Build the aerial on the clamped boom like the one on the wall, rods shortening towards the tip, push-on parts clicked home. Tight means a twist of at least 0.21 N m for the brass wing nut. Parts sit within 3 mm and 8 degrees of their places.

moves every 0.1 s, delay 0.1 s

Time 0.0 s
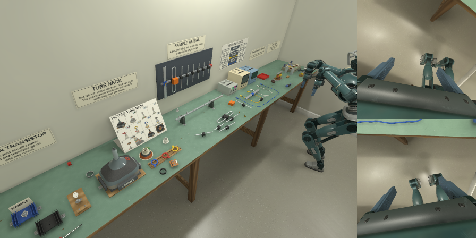C536 R831731713500600500555500584110e882692766 L810714641501600500555500583110e831682574

hold
R500498500 L500498500
R500491500e500491500 L500491500e500491500
R500483500e500482500 L500483500e500482500
R500476500e500476500 L500476500e500477500
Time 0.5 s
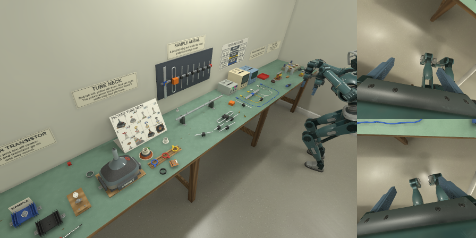C536 R831727713500600500555500584110e882688766 L810710641501600500555500583110e831678574

R500473500e500475499 L500472500e500475501
R500474500e500476499 L500474500e500476501
R500477500e500478500 L500478500e500478500
R500478500e500478500 L500479500e500478500
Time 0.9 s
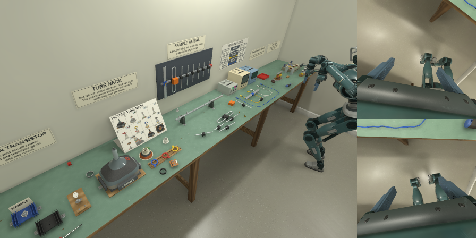C536 R831718713500600500555500584110e882681765 L810701641501600500555500583110e831670574

R500479500e500479500 L500479500e500478500
R500483500e500481501 L500483500e500481499
R500491500e500488501 L500491500e500488499
hold
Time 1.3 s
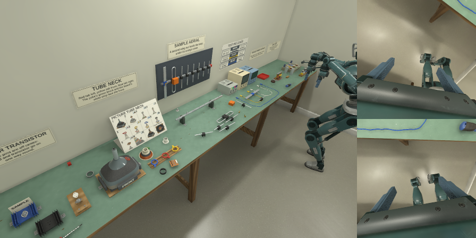C536 R831710713500600500555500584110e882672766 L810693641501600500555500583110e831662574

L500500500
hold
hold
R508502507500503500500e508495510 L498506507500496500500
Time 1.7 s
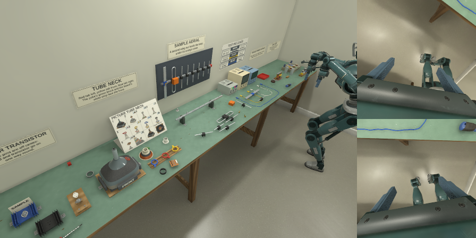C536 R831710713500600500555500584110e882671766 L810693641501600500555500583110e831660574

R517506516500507500460e517492521 L495514516500491500460e491498509
R527510526499511500460e526497531 L493522525500485500460e484500516
R534514532499513500460 L491528531500481500460
R538515536500515500460 L490532536500479500460
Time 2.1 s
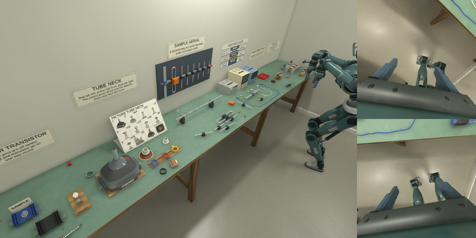C536 R839713720500600500564500577092e888669773 L807699648501600499541500591091e828660577

R540516537500516500460 L489534538500477500461e481493530
R541516538500516499465 L488536539501476501500
R541516539500516499500 L488536540501476501500
R541515538500516499500 L489535539501477501500
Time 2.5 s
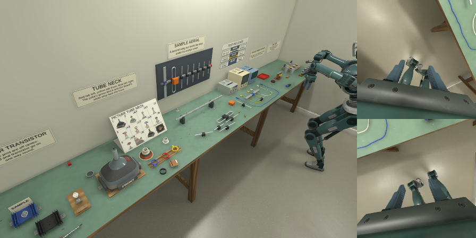C536 R858720738499600500581501558051e911675792 L802716666501600499505501600050e818656594

R541515538500516499500e556508523 L489535539501477500500
R541516538500516499500 L488535539501476500500e483505541
R541516538501516500500 L488535539501476500500e483512541
R541516538500517500500 L488535539501476501500
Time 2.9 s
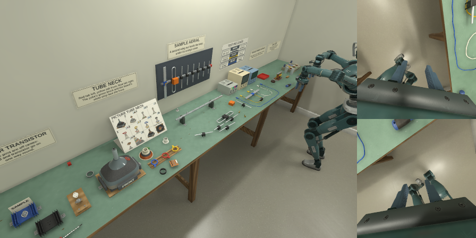C536 R873726752500600500591500540043e929677798 L798729680501600499476501597047e813656607

R540515538500516499500 L488534539501477501500
R541516539500516499500 L488535539501476501500
R541516539501516499500 L488534538500477500500
R541516538500516500500 L489531535500479500500
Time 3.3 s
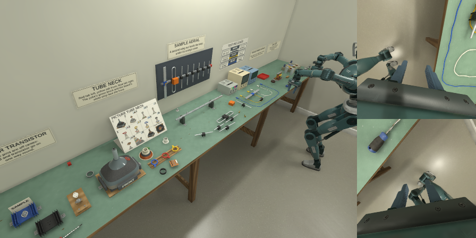C536 R889733768499600500598501518043e955682800 L794744696501600500445501583047e808662625

R541516538500516500500 L491527531501481501500
R541516538500516500500 L493520523501485501500
R542515538501516499500 L494513516501490501500
R541515538501517499500 L496507508
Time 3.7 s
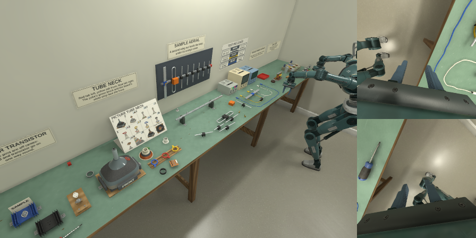C536 R906739784499600499600501495043e980685792 L790754708500600500426501568047e807669640

R542516538500517500500 L499502503
R541516539500516500500e532501477 L500500500500500500500
R541515538500516500500e525502479 L500499500e501497501
R540515538500516500500e520501482
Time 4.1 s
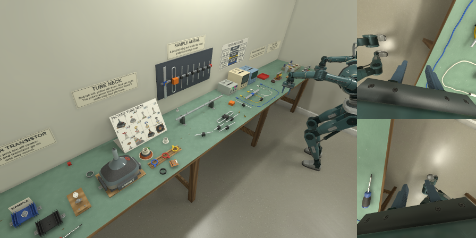C536 R923746800500600500596500471043e995684782 L790755709500600500425500566047e807671642

R541515538501516500500e516499485
R538515535501515499500
R533513531500513499500
R526510524500510500500
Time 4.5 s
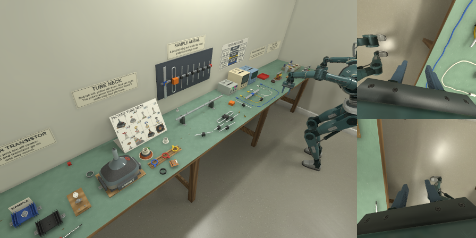C536 R939752816500600500587500450043e999684776 L790755709500600500425500566047e807670643

R518506516501507500500
R509503508501504500500
hold
hold
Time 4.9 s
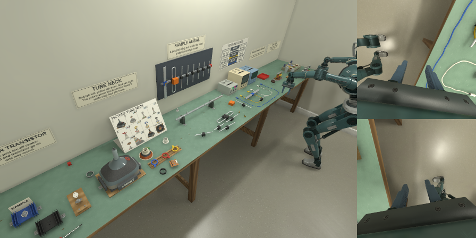C536 R946755822500600500582500443043e999684774 L790755709500600500425500566047e807670643

R500500500
hold
B505503499
B514507498
B526512496
B536517494
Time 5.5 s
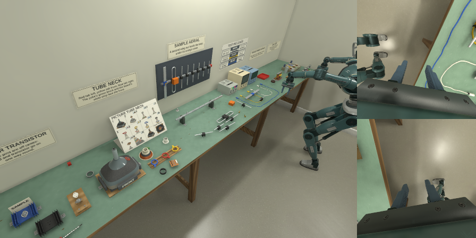C536 R944755822499600500582501443043e999684774 L788755710500600500425500566047e805670643

R499500500 B545521492
L499501500 B551525492
B556527491
B560529490
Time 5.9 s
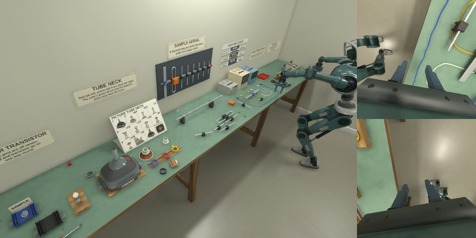C536 R925755824499600500581501441043e978684776 L766755716500600500426500568047e778670650

B562529490
B562529490
B559528490
B555526491
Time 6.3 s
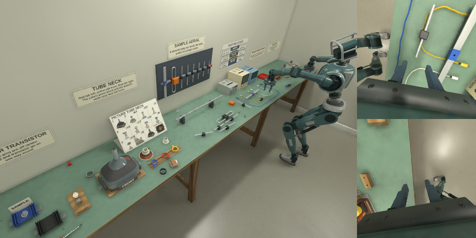C536 R904755828500600500579500439043e959684778 L742755724500600500428500570047e757670657

B548523492
B541520493
B532516495
B522511496
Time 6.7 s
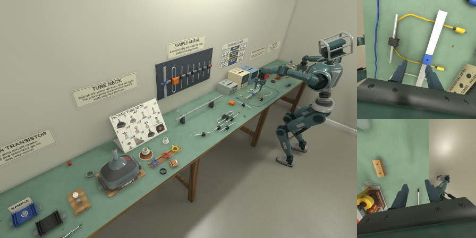C536 R883755832500600500577500437043e936684781 L719755732500600500430500571047e730670665

B512505498
hold
hold
hold
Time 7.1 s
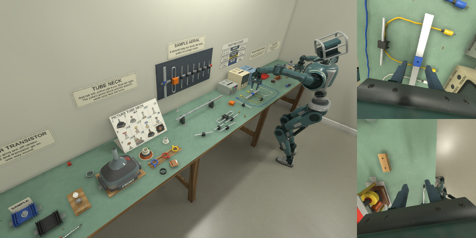C536 R879755833500600500577500436043e933684781 L715755734500600500430500572047e726670667

hold
hold
hold
L500501500
L499504503
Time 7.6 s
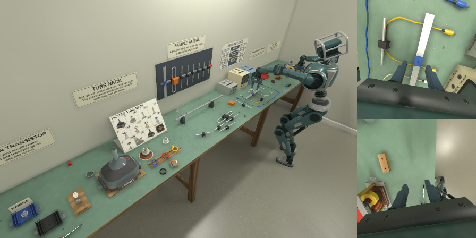C536 R880755833500600500577500436043e933684781 L715755734500600500430500572047e727670666

L498508505500499500500
L498509505
L499508503
L500505501
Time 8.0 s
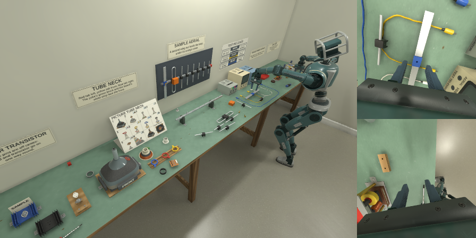C536 R880755833500600500577500436043e933684781 L714758736500600500430500571047e727672669

hold
hold
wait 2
L502506503
L504513506
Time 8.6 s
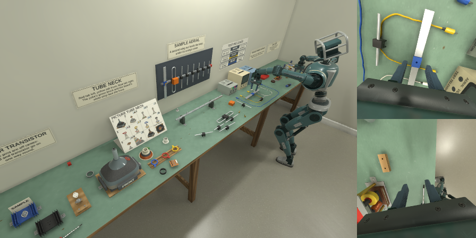C536 R880755833500600500577500436043e933684781 L714759736500600500430500571047e727673669

L505519507
L503520506
L502521504
L501521502
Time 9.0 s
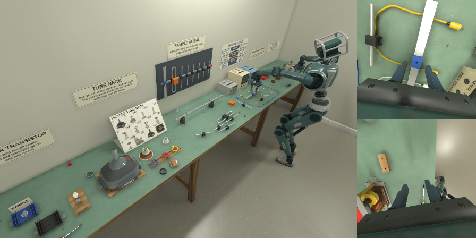C536 R880755833500600500577500436043e933684781 L716766738500600500430500571047e728677672

L501519501
L500515500
L500508500
hold
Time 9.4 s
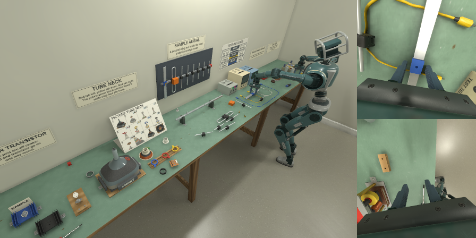C536 R880755833500600500577500436043e933684781 L716774739500600500430500571047e728682674

hold
L500500500500500500472
hold
hold
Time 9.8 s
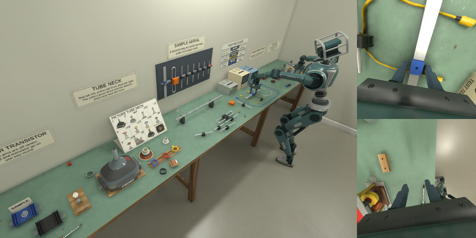C536 R880755833500600500577500436043e933684781 L716774739500600500430500571041e728682675

hold
hold
hold
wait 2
L498490497500496500500
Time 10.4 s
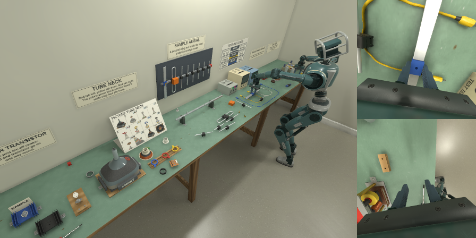C536 R880755833500600500577500436043e933684781 L716774739500600500430500571029e728682675

L494481492500490500500
L485475481501478500500
L477476470500467500500e491487467
L471474463500459500500
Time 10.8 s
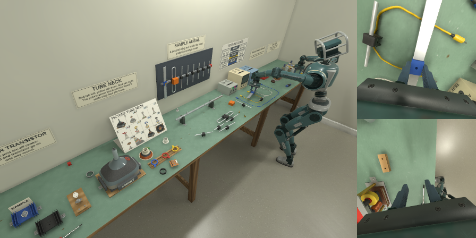C536 R880755833500600500577500436043e933684781 L710765731500600500412500548029e725676666

L470474461500457500500
L470473460500456499500e495490461
L471474461500456499500e497493463
L470474460500455500500
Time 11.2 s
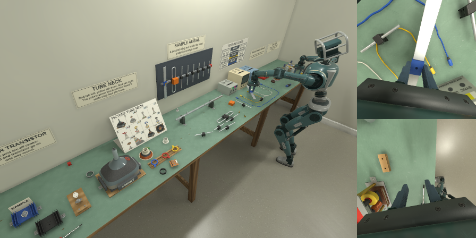C536 R880755833500600500577500436043e933684781 L700756717500600500400500495029e724673654

L470473461500456500500
L472475464500459500500
L476479468500464500500e502500475
L481484475500472500500
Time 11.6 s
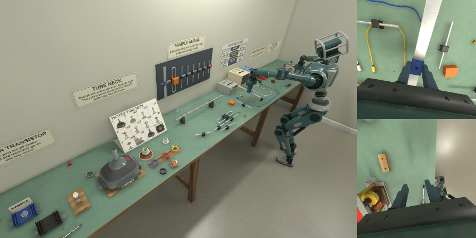C536 R880755833500600500577500436043e933684781 L687744700500600500425500434029e724669638

L487489483500481500500
L494494493500491500500
L498498497
hold
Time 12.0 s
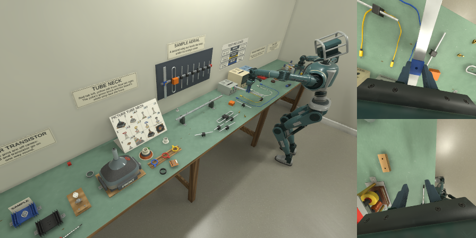C536 R880755833500600500577500436043e933684781 L683741695500600500438500421029e724669635

hold
hold
B500503500
B500509500
B500517500
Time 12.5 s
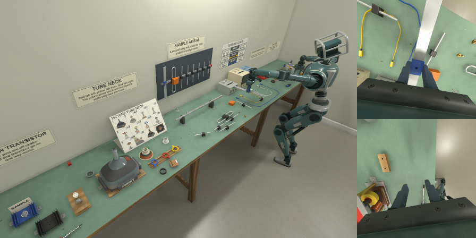C536 R879755833500600500577500436043e932684780 L683741695500600500438500422029e724669634

B500524500
B500529500
B501532500
B501534500
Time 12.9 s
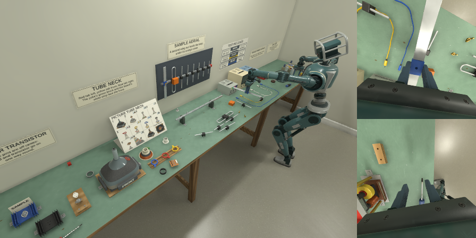C536 R873755825500600500577500436043e925684771 L676741687500600500438500422029e716669625

B501536500
B500535500
B500533500
B500529500
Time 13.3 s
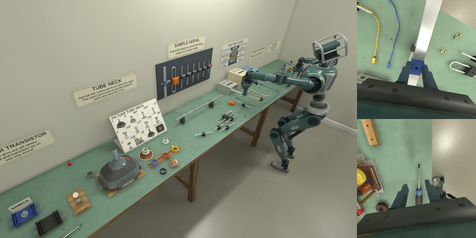C536 R863754813500600500577500436043e916684760 L667741675500600500438500422029e707669613

B501524500
B501518501
B500512501
hold
